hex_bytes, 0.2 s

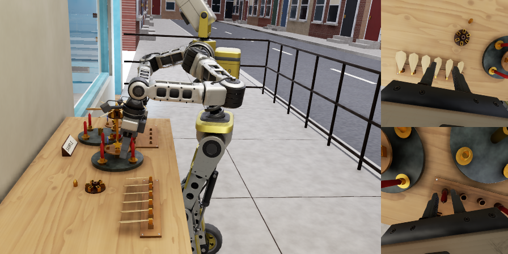R -233 550 1477, -17 98 -12, -56 0 83, 30. L -187 438 1005, -21 98 -2, -6 1 100, 40. Base. Camera 610, 2 33 95, 100 -5 0

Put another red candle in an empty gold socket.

800800800800800800ECD800800800800800800A2A800800800
